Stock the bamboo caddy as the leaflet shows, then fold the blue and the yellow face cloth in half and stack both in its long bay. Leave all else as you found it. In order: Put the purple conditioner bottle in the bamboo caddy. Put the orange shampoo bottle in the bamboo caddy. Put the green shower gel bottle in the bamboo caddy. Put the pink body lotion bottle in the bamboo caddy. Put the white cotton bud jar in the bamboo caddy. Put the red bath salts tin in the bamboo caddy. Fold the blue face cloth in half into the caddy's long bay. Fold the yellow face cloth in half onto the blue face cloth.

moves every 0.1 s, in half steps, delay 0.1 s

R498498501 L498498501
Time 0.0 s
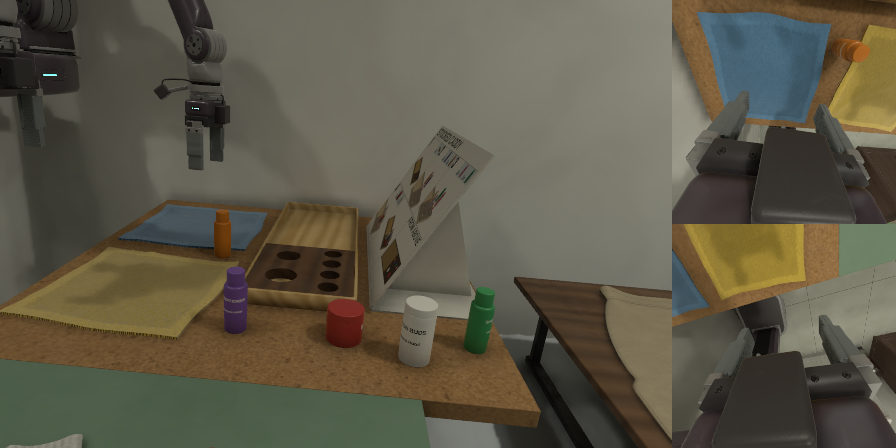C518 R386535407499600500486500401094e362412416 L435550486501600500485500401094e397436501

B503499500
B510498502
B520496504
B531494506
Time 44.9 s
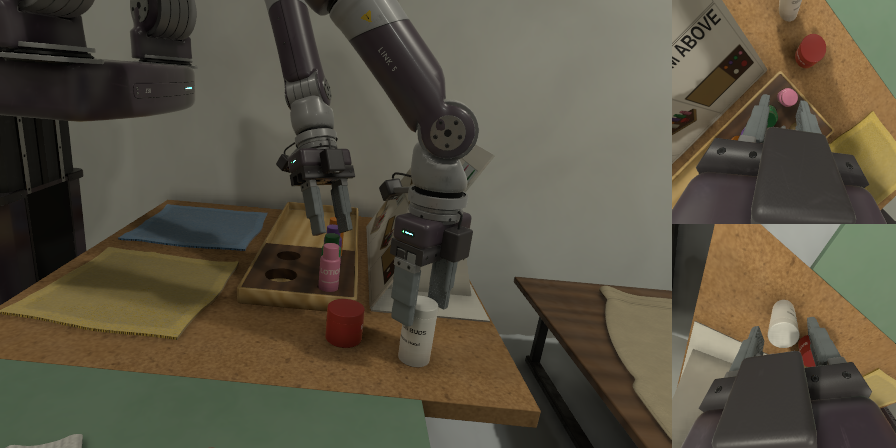C518 R532573380499600501426500432064e481469391 L503559421526588459418497442040e460448465

L480498579503462508500
L480498579503462508500
L482496579503462508500
R496498503500500500493 L481496577504464509500
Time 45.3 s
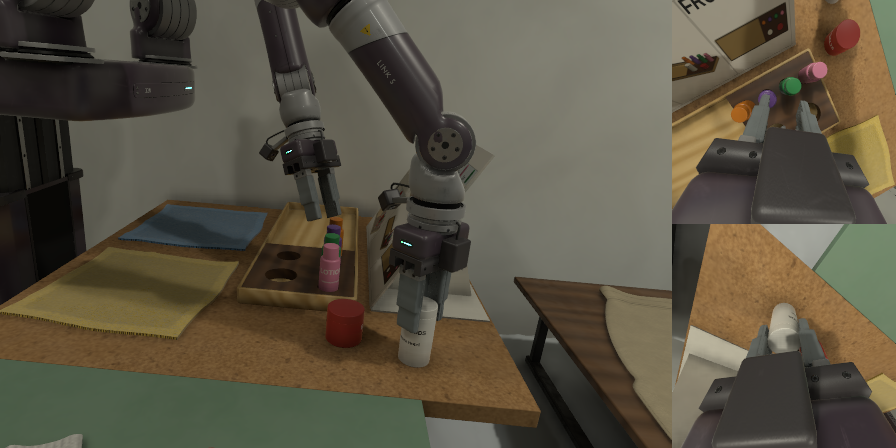C518 R532575380500600500426500432041e481471391 L500558437531590468437494423040e453446473

R496496503500500500504 L479496577504464509500
R498484502 L479498577503464508500
R498466500 L479496577503462508500
R491436504 L477496577503462508500
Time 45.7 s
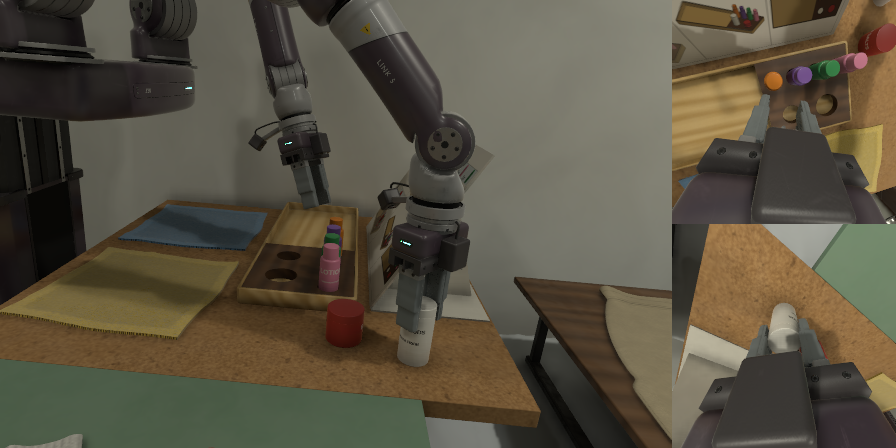C518 R532575380500600500426500432041e481470391 L496558453532592478459493409040e448443481

R477416508 L477496577504464509500
R448420518 L477496577504464509500
R421440524 L479496577503462508500
R400470530 L479496577503462508500
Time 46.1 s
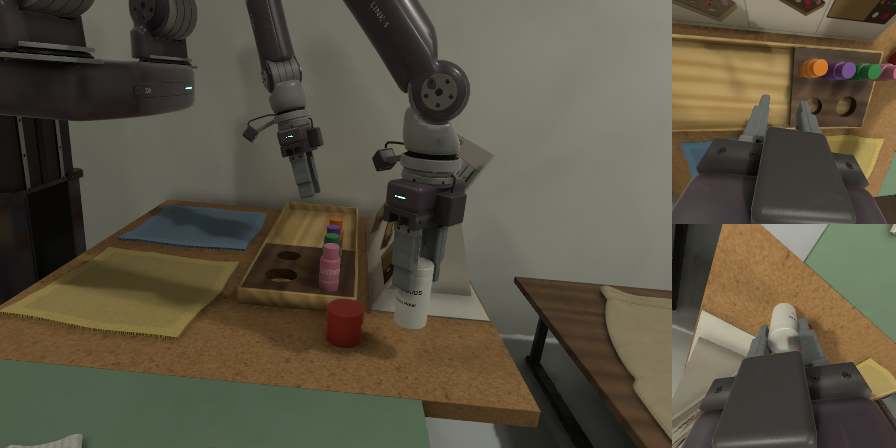C518 R527560381501600500426500433041e478453392 L492557469531594488485492401040e445441487

R392492534 L477496577503462508500
R391504538 L477496577503462508500
R394508544 L477496577506464509500
R399508557 L479494577506464509500
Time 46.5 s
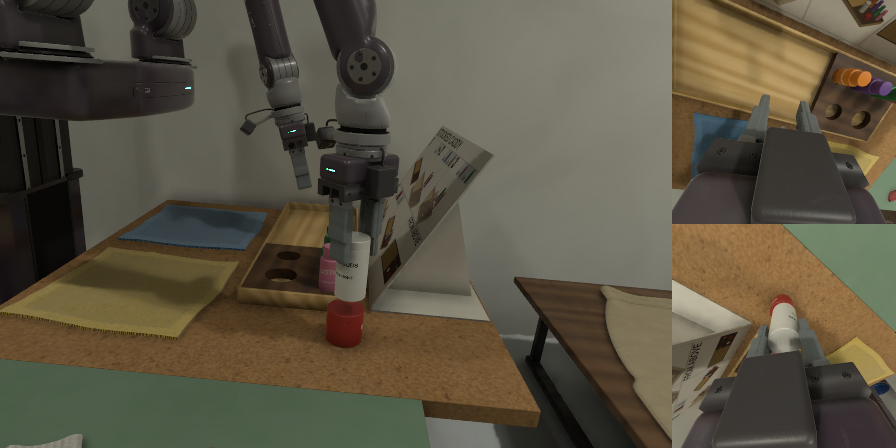C518 R506557388501600499426500432041e471439395 L487556484528596497512494401040e442439493

R409508571 L479494575503462508500
R428508584e491492528 L479496573503464508500e513488526
R445508597 L480496567503468508500
R465508608 L487496549503476506500
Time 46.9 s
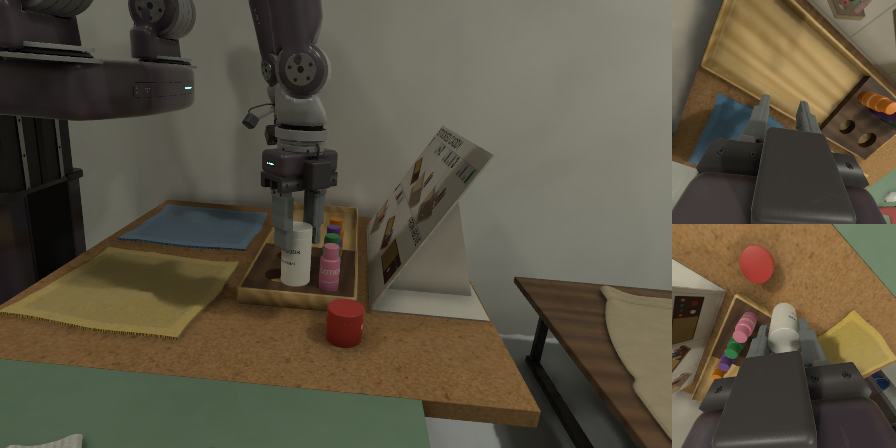C518 R488559402501600500426500433041e467435403 L483556500521598506537497407040e444436499

R478508614 L492498532503484504500
R489506616 L495498515
R494506615
R496508611
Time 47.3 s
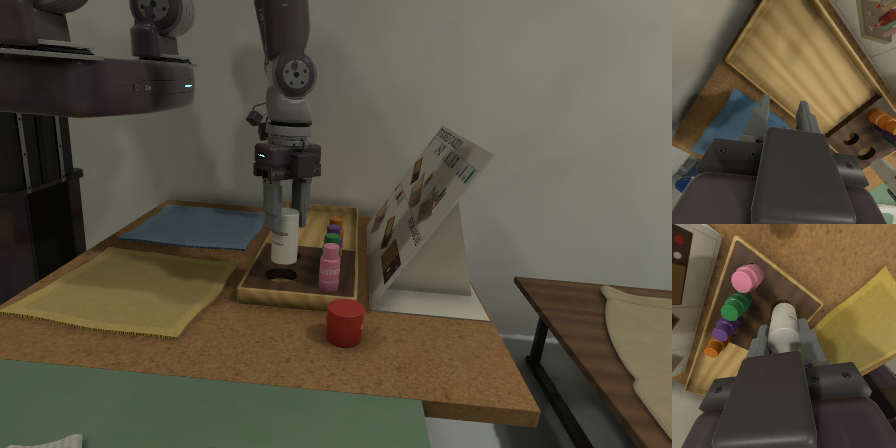C518 R483561424500600498426499433041e465435421 L481555508517598509549500413040e445434502

R497510598504500499500
R498516565
R498520533
R500516510 L498498498
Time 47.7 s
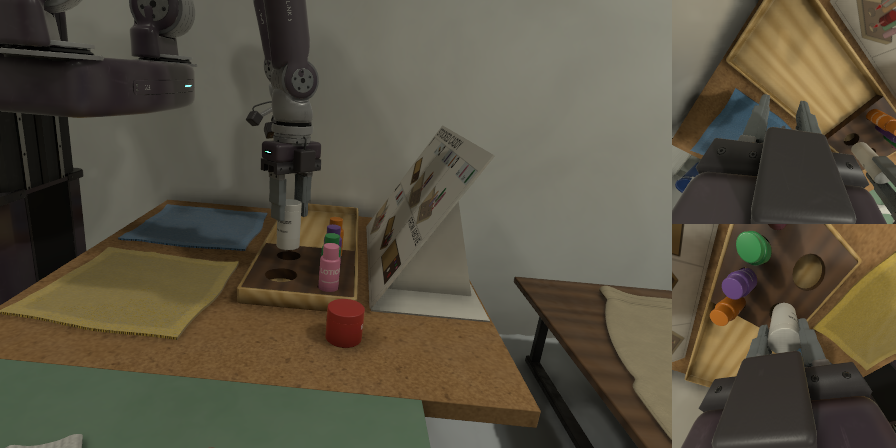C518 R483563443500600499426500433041e463439435 L481555508517598509549500413040e445435502

R500510502
hold
hold
hold
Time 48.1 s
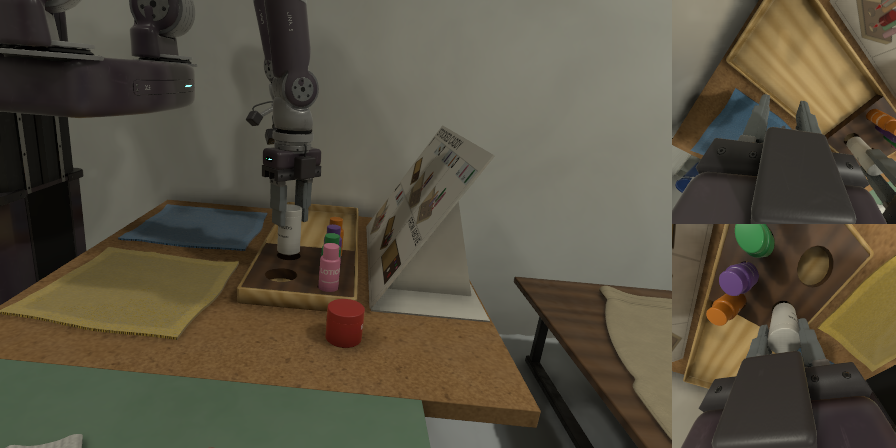C518 R483566445500600500426500433041e464441436 L481555508517598509549500413040e445434502

hold
hold
L499500496
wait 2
L498498498
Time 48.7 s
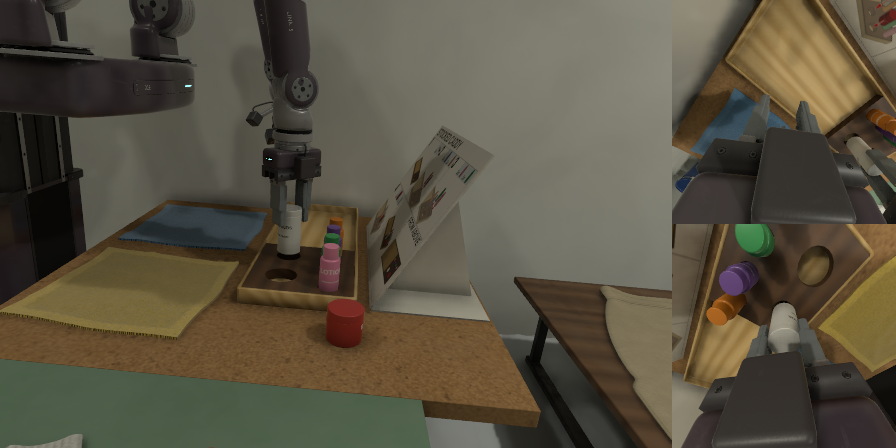C518 R483566445500600500426500433041e464441436 L481555507517598509549500413040e445435502

hold
R498498500
R498502502
R499504504
R499508504
R498510502
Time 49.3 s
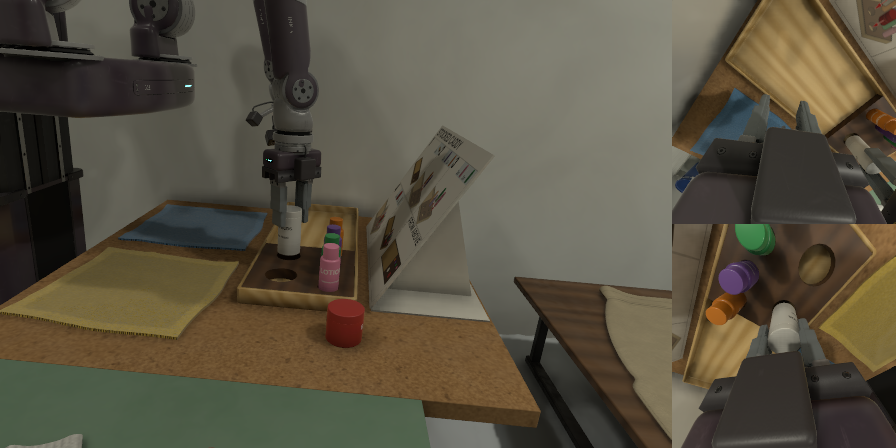C518 R483567445500600500426500433041e464442437 L481555507517598509549500413040e445435502

R498510500
R498510498
R498510498
R498510498
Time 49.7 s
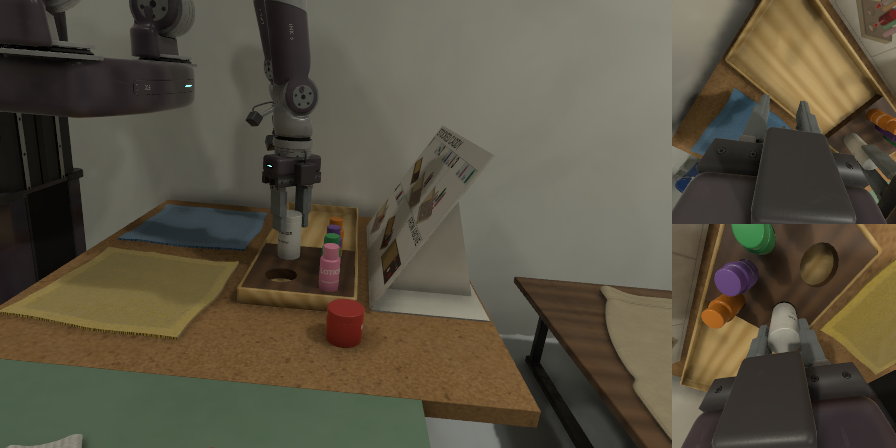C518 R483569445500600500426500432041e465444437 L481555507517598509549500413040e445435502

R498510498
R498510498
R500510500
R500510500
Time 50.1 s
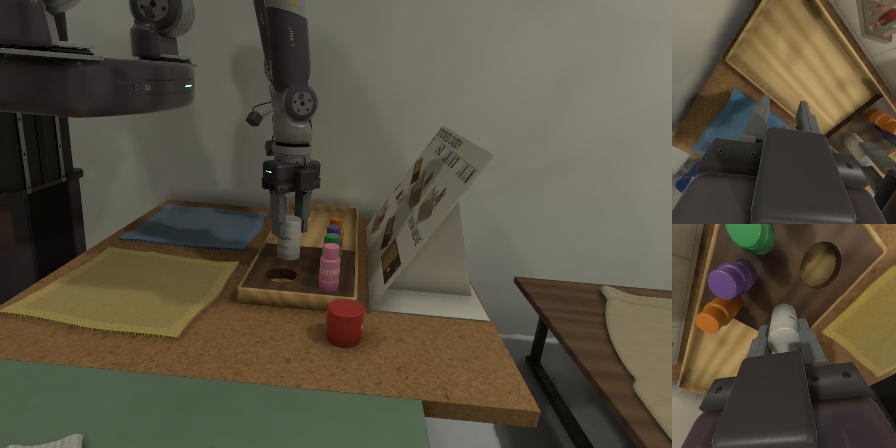C518 R483572445500600500426500433041e466446437 L481555507517598509549500413040e445435502

R498510500
R498508498
R498506498
R498498498
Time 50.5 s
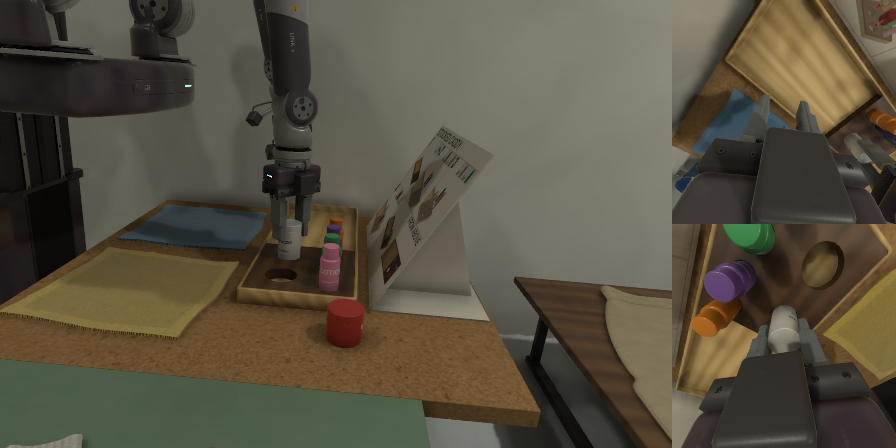C518 R483573446500600500426500433041e466448438 L481555507517598509549500413040e445435502

hold
hold
hold
hold
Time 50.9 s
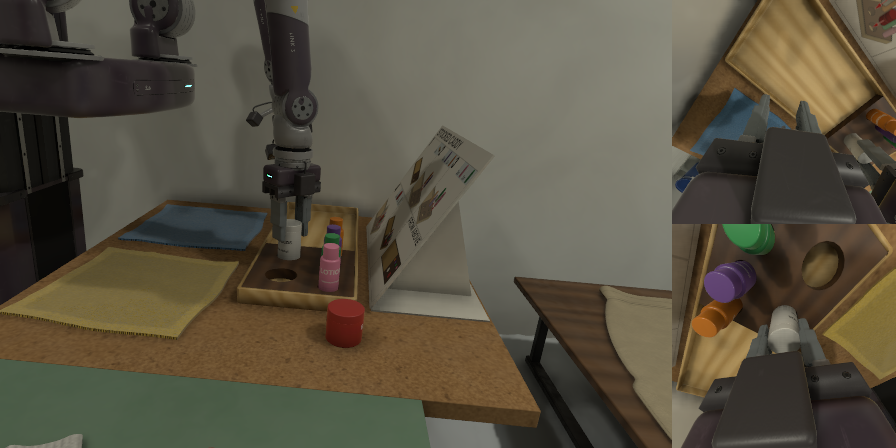C518 R483573445500600500426500433041e466448438 L481556507517598509549500413040e445435502

hold
R498498500500500500510
R498498500500500500508
hold
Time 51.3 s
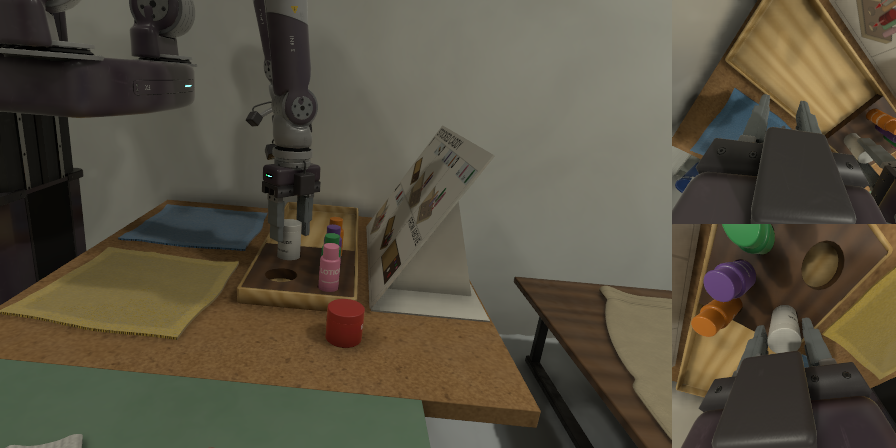C518 R483573446500600500426500433051e466448438 L481555507517598509549500413040e445435502

hold
R498492498
R498478498
R503456493
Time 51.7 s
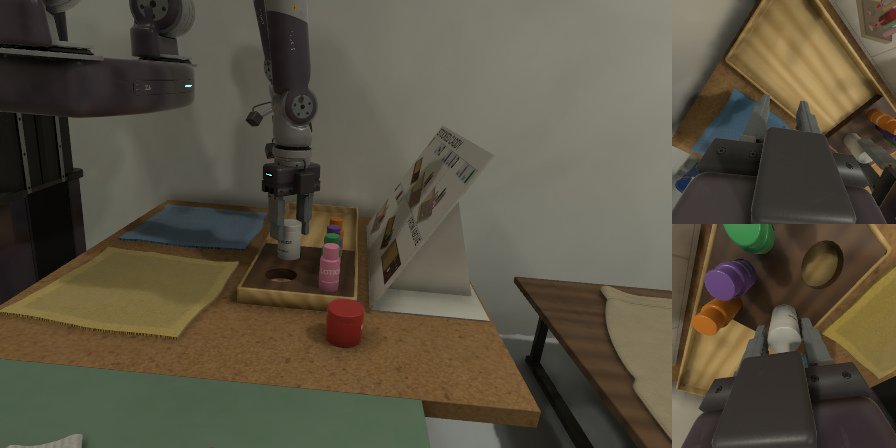C518 R483572446500600500426500433049e466447438 L481555507517598509549500413040e445435502

R512432486
R528434466500500500525
R552458442
R567484423
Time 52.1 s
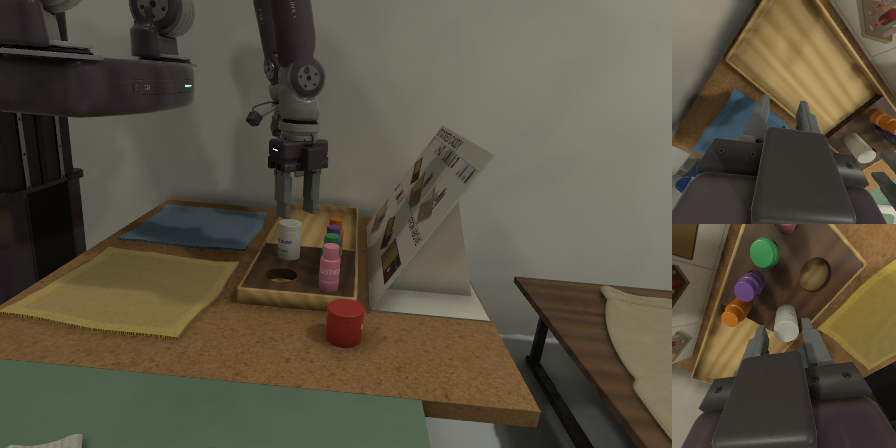C518 R487560441501600500426501432063e464438433 L481555507517598509549500413040e445435502

R570498416
R565502409498500500500
R558504404
R545504398
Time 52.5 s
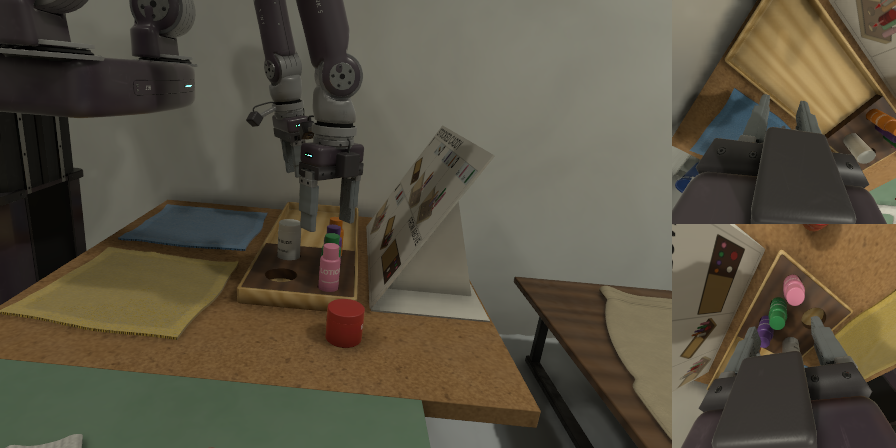C518 R501560424500600500426500433074e470439420 L482555507517598509549500413040e445435502

R534504394
R525506392
R519508391
R513520404
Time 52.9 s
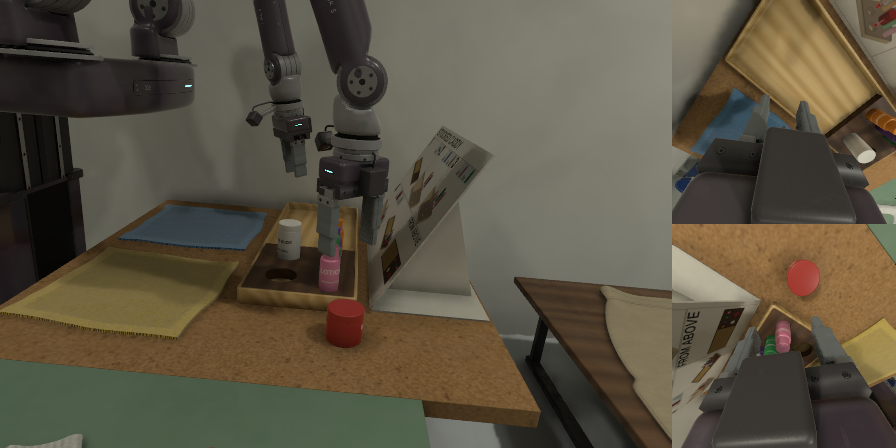C518 R508561402500600501426500433074e473443406 L481555507517598509549500413040e445435502

R508538430
R502546457
R500538480
R499524494
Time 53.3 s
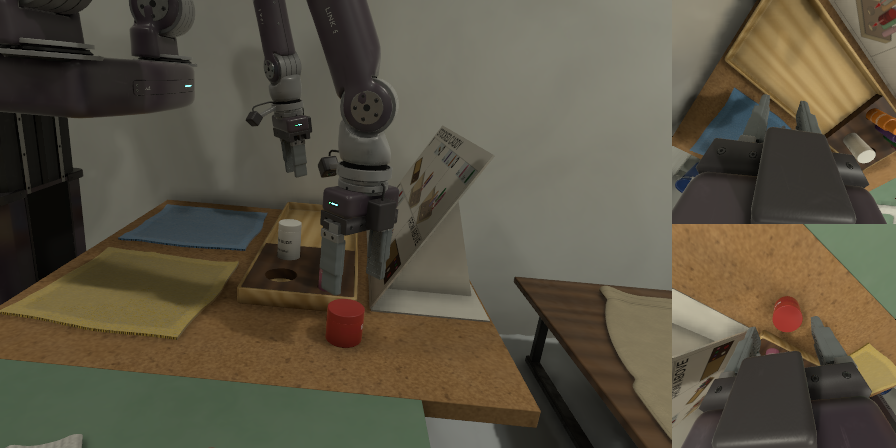C518 R510569389500600501426500433074e475450395 L481555507517598509549500413040e445435502

R498514500
R498506500
hold
hold
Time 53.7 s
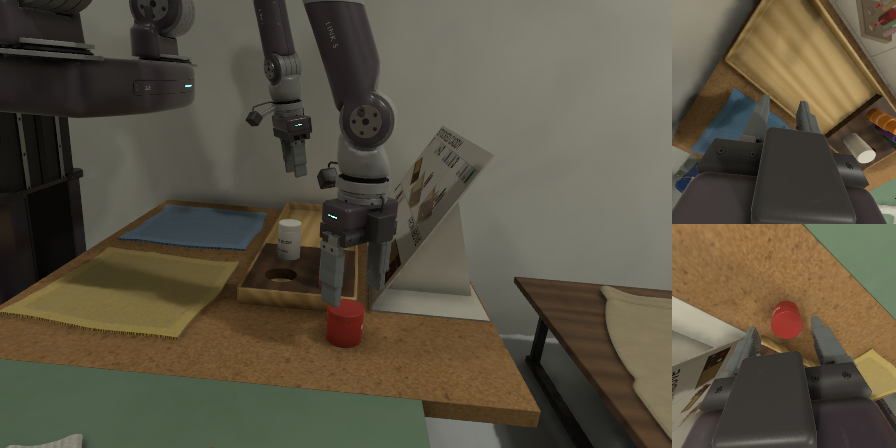C518 R510572389500600500426500432074e476453395 L481555507517598509549500413040e445435502

hold
R494508501
R491522504
R491538504
R492546501
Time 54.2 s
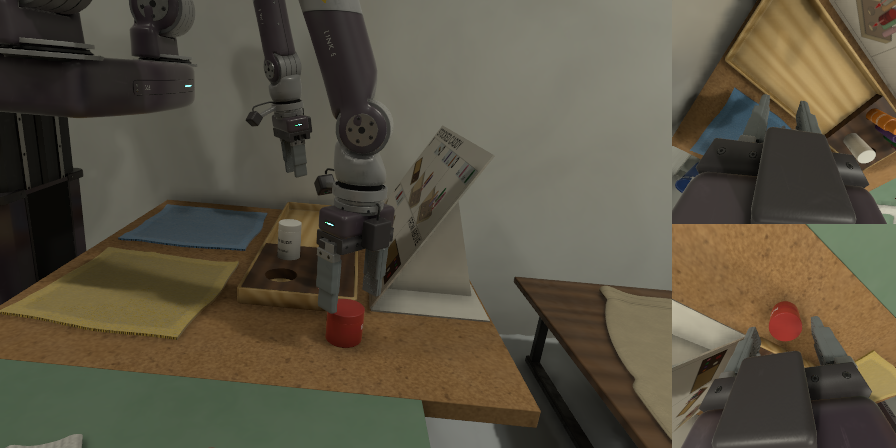C518 R509575389500600500426500433074e477455395 L481555507517598509549500413040e445435502

R492542501
R496530501
R498514500
hold
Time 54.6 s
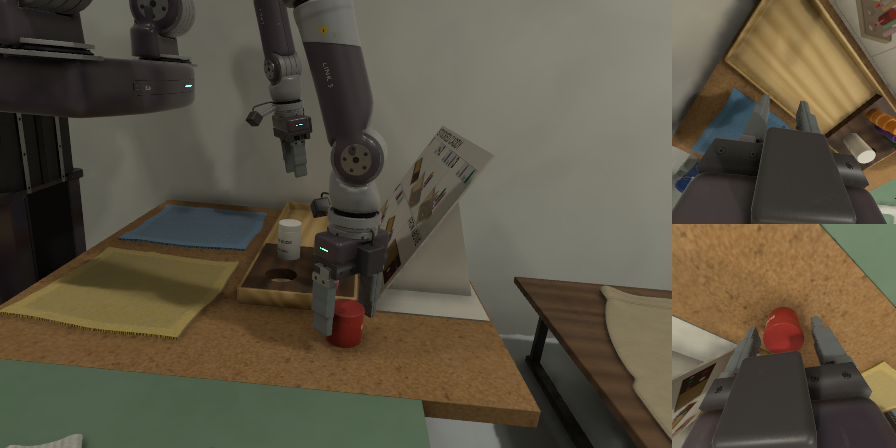C518 R508583389500600500426500433074e478462395 L481555507517598509549500413040e445435502

R498498500
R498498500500500500472
hold
hold
hold
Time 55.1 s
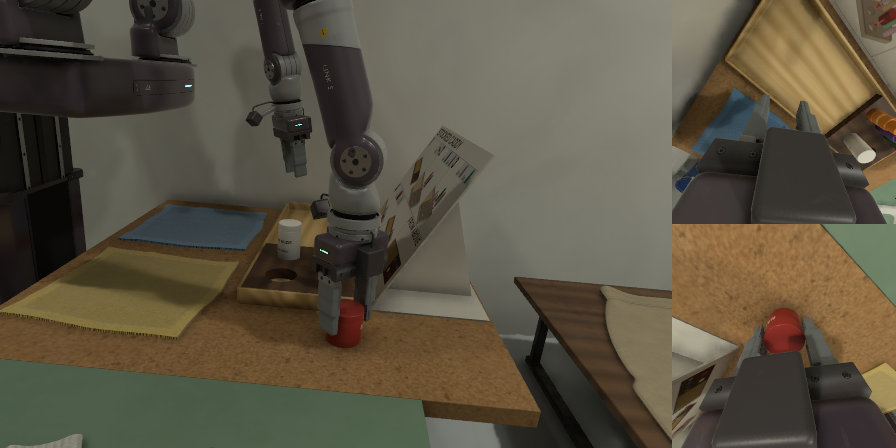C518 R508583389500600500426500433051e478463395 L481555507517598509549500413040e445435502

R498496500
R496484501500500500492
R488468502
R457460508
R422462516
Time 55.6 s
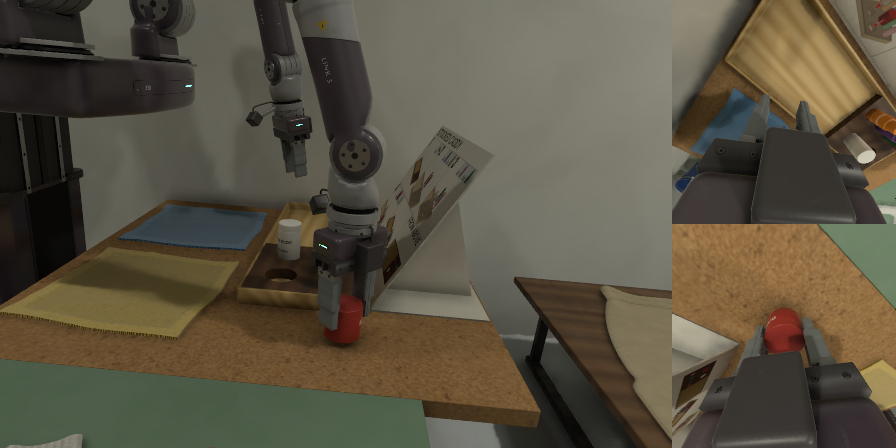C518 R507580389500600500426500433051e477460395 L481555507517598509549500413040e445435502

R401464524
R397466535
R411466557
R435466581
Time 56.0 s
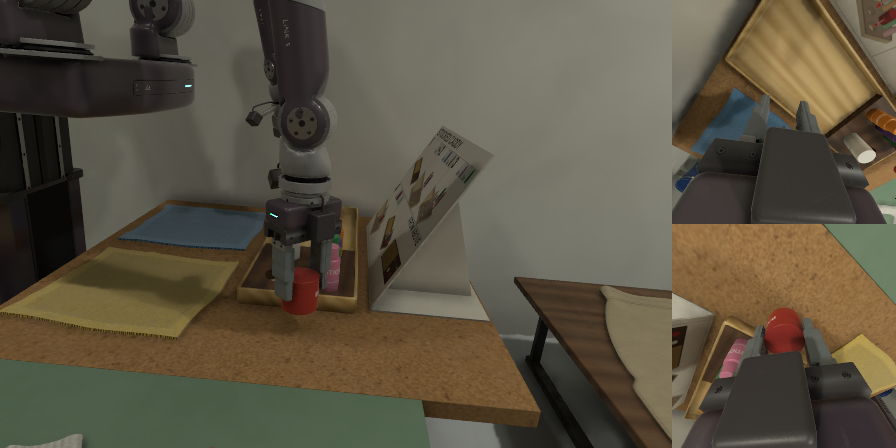C518 R489573394501600500426500433051e472447397 L481555507517598509549500413040e445435502

R466468602
R489474610
R504492599
R504514580
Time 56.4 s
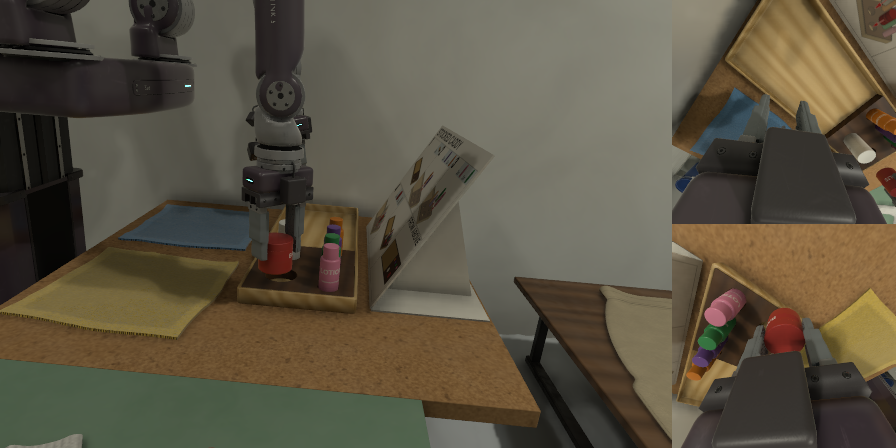C518 R481567413500600500426500433051e468440412 L481555507517598510549500413040e445435502

R503526548
R502528520
R499520504
R498510500
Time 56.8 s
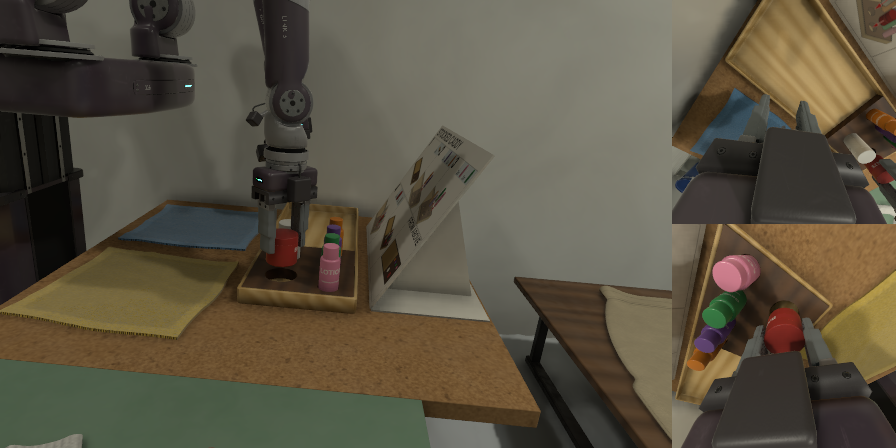C518 R482571424499600500426499433051e469445421 L481555507517598509549500413040e445435502

hold
hold
hold
R500502500
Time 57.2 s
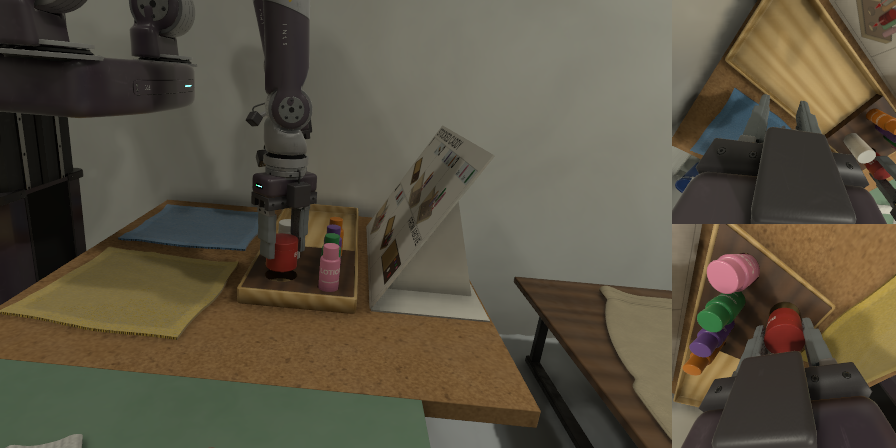C518 R482572424500600500426500433051e470446422 L481555507517598509549500413040e445435502

R500506498
R498508498
R496508499
R498508498
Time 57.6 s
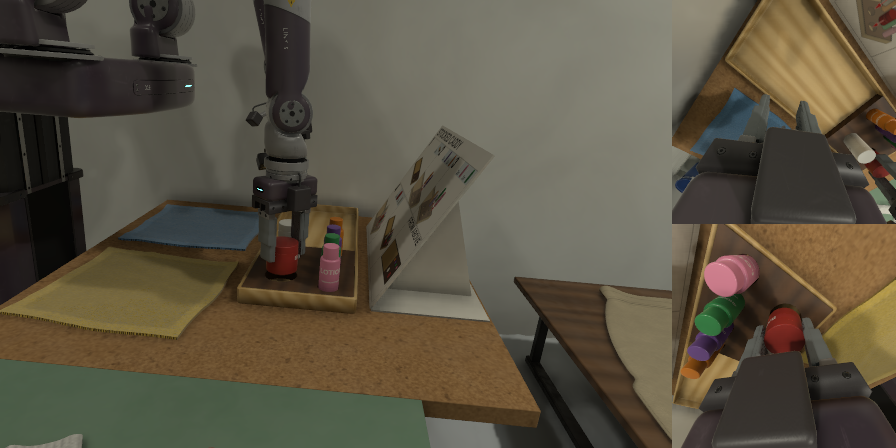C518 R482574424500600500426499433051e470447421 L481555507517598509549500413040e445435502

R498508500
R500510500
R500510500
R498510500e498512500
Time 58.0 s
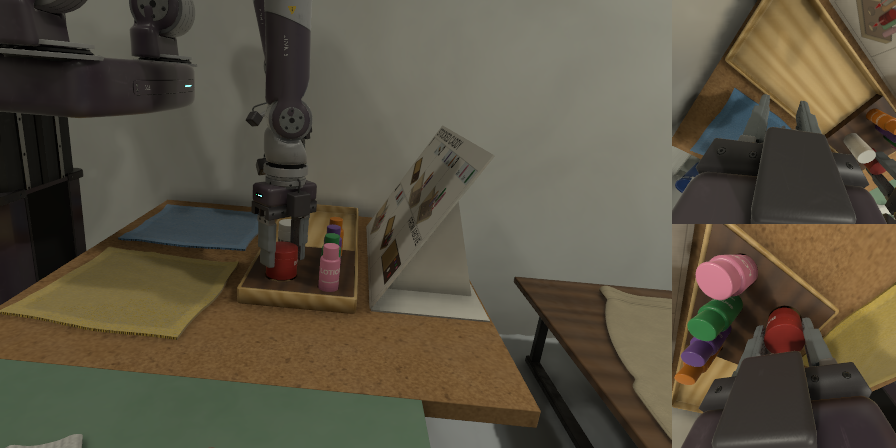C518 R482577424500600500426499432051e471449422 L481555507517598509549500413040e445435502

R498510500
R498508498
R498508498
R498510500
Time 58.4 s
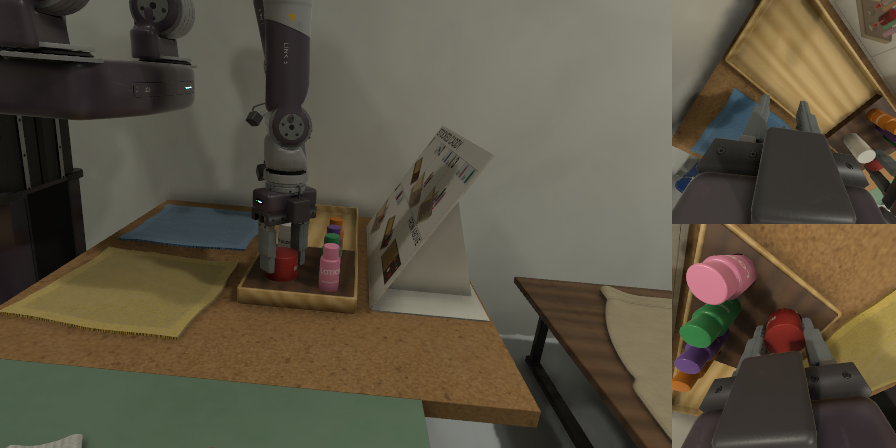C518 R482579424500600500426500433051e471452422 L481555507517598509549500413040e445435502

R498510500
R498510500
R498510498
R498506498
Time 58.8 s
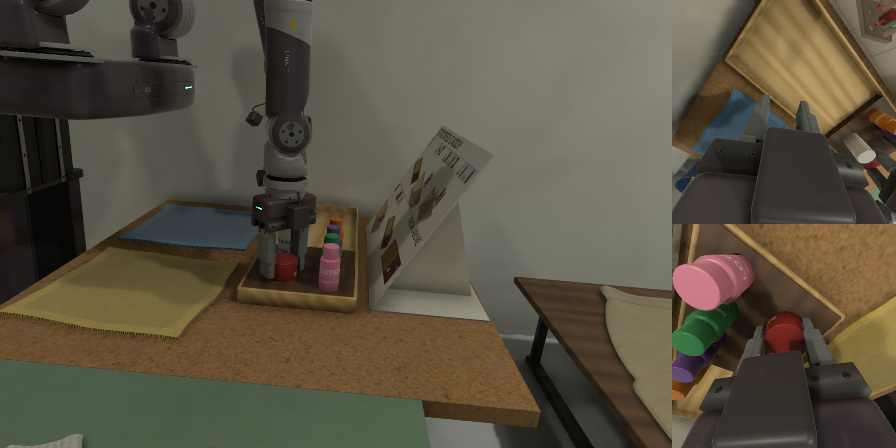C518 R482581424500600500426500433051e472454422 L481555507517598509549500413040e445435502

R498498498
hold
hold
hold
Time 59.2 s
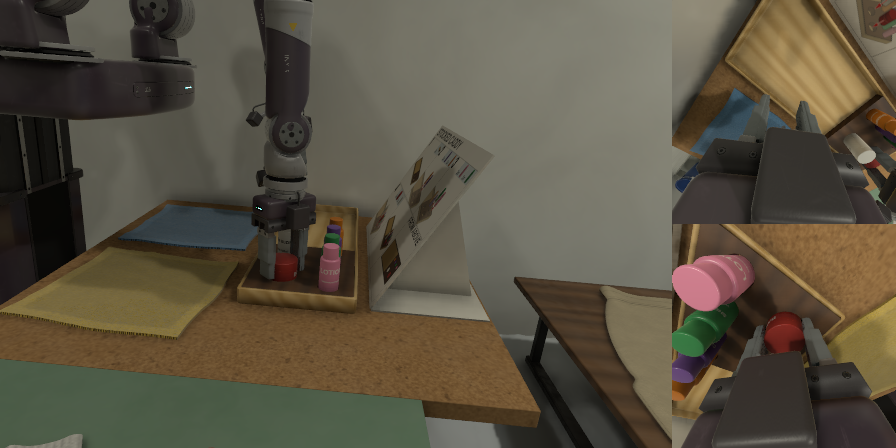C518 R482581424500600500426500433051e471454422 L481556507517598509549500413040e445435502

hold
hold
R498498500500500500510
R498498500500500500507
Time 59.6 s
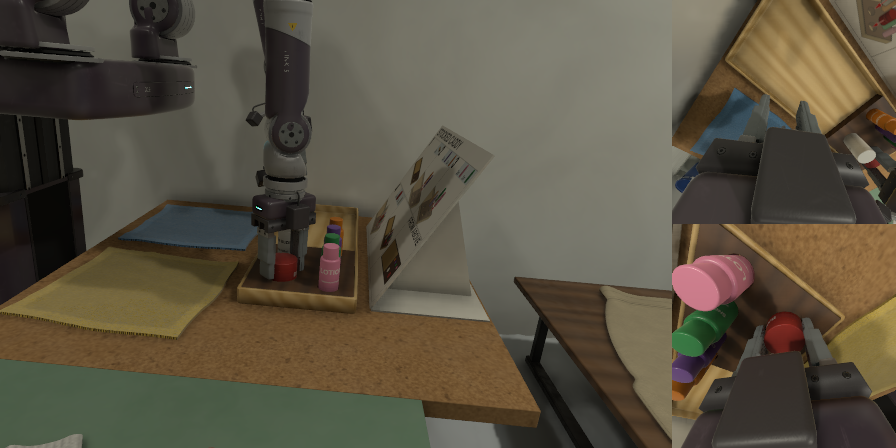C518 R482581424500600500426500433051e471454422 L481555507517598509549500413040e445435502

hold
hold
R498494498 L496500501500498500500
R498480498 L494502501498494500500
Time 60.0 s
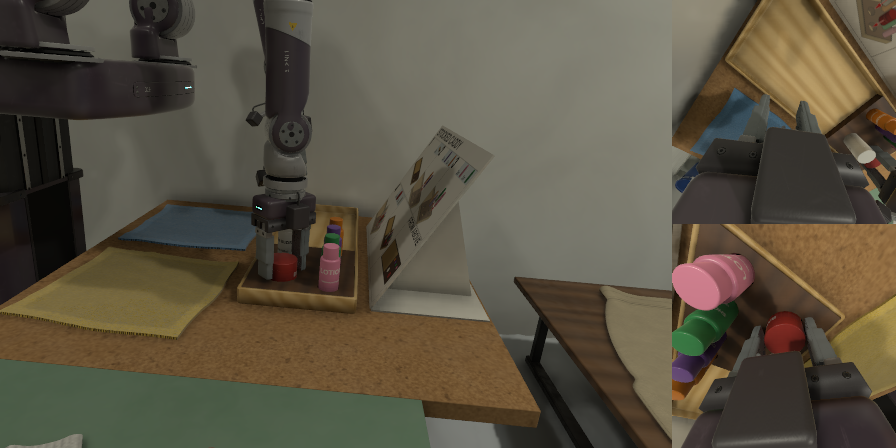C518 R482581424500600500426499433058e471454422 L481555507517598509549500413040e445435502

R496460501500498500500 L488508502498486500500
R491434504500490500500e471440497 L480514504496476503500
R483426507500480500482 L474520505494470503500
R474442511500470500500 L470522505494466503500e509516506
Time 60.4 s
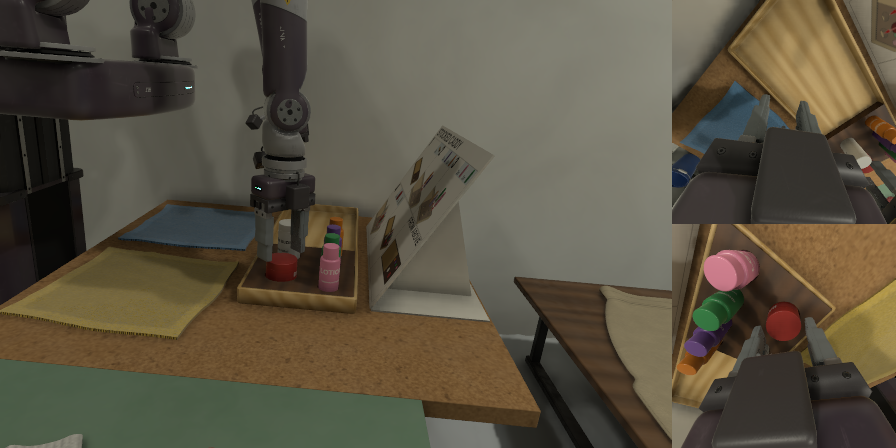C518 R481571424500600500430500429058e468447422 L479558508515598509559499419040e445436502

R470466512500464500500 L470524505494464503500e511518506
R470486512500462500500 L470524505495462505500e512518508
R470498514500462502500e482498513 L470524505495462505500e512518508
R470504516500462502500 L469524506494462503500e508518509
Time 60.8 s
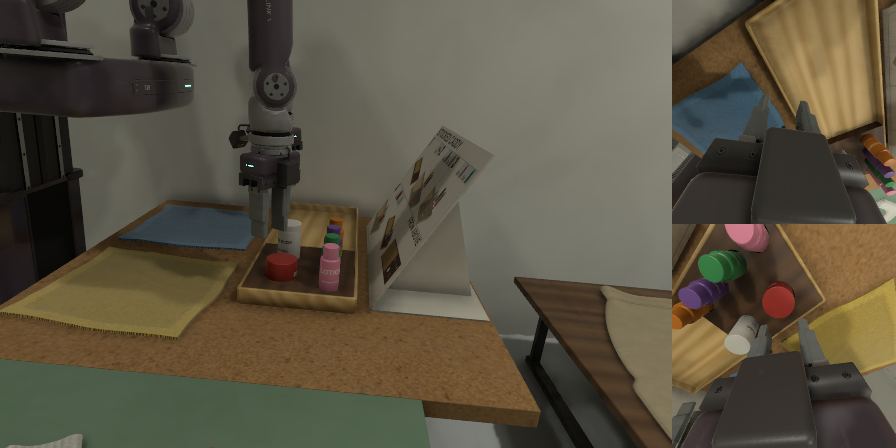C518 R475565427500600500450500414040e463439423 L473563509509599508579498438040e447440503

R473504517500462500500e493504507 L469524506494462503500e506518511
R477504518500462500500 L469522506492464503500e508518513
R479506520500462500500 L470524505492464503500
R482508522500460500500 L472526505494462503500
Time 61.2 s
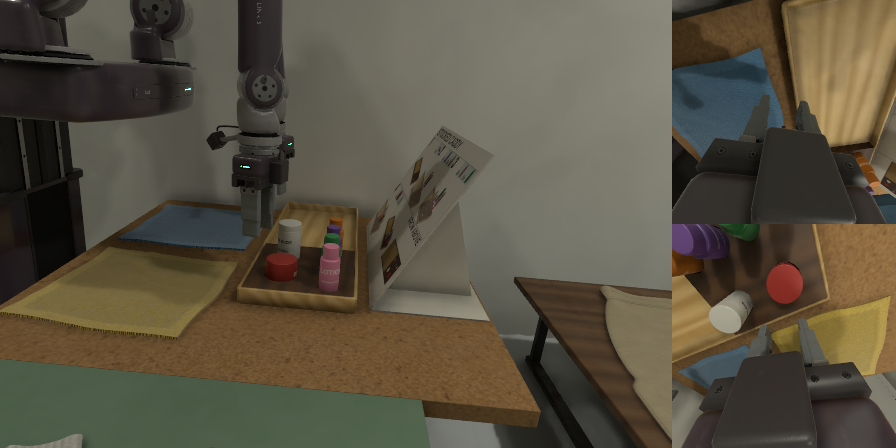C518 R470566430500600500476500403040e461439427 L467569510505600505592498462040e449443506

R484506523500460500500 L470524505495462505500
R484506523500462500500 L470522503495464505500
R484506523500462500500 L476518502494470503500
R484506523500462500500 L482514501496478501500
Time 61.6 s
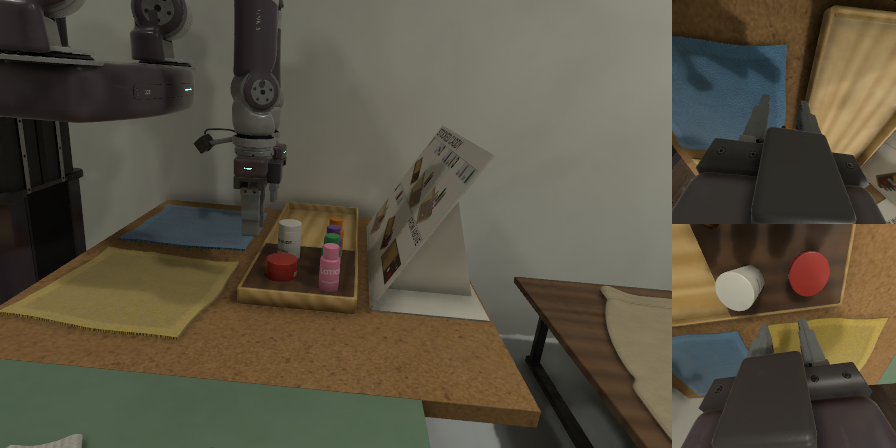C518 R467568435500600500504500400040e459441431 L461574511501600501599500488040e450448509

R486506523500462500500 L488508502498488500500
R486506523500462498500 L494502501500494500500
R486506523500462498500
R486506525500462500500
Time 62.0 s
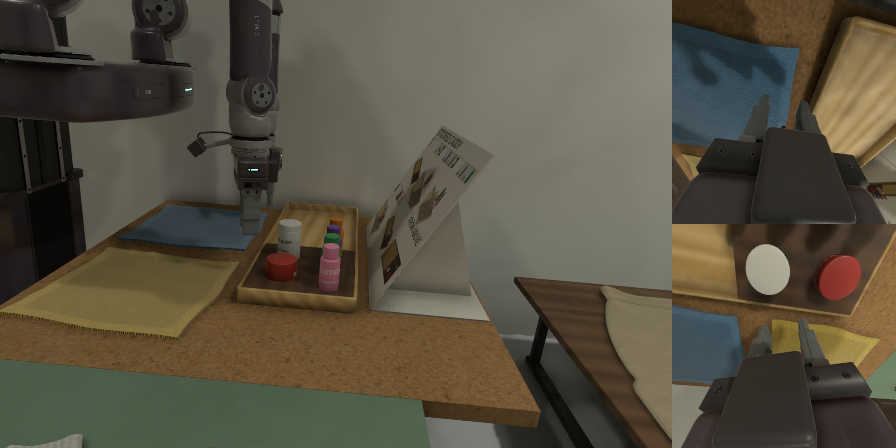C518 R465569441500600500532499405040e456442435 L460576512500600500600500496040e451450510

R486506525500462500500
R488508525502462500500
R490506524502462500500
R488506525500462500500
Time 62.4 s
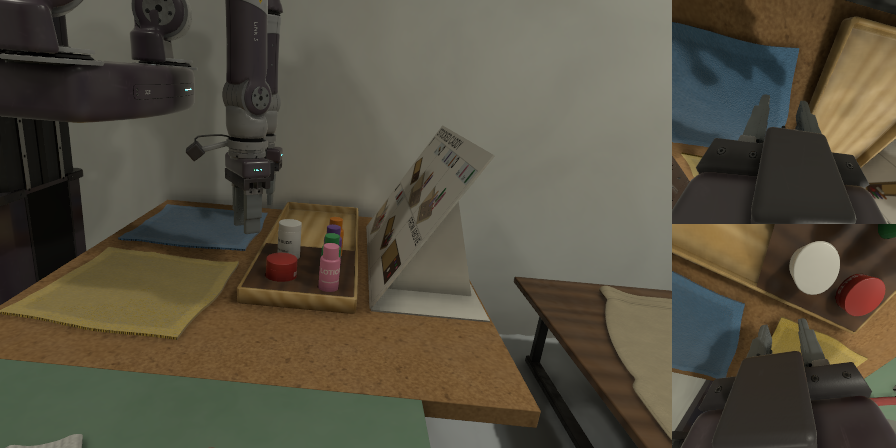C518 R463571446500600500557500418040e454444440 L460576512500600500600500496040e451450510

R489506526500462500500
R489506526500462500500
R491506526500462500500
R491506526502462500500
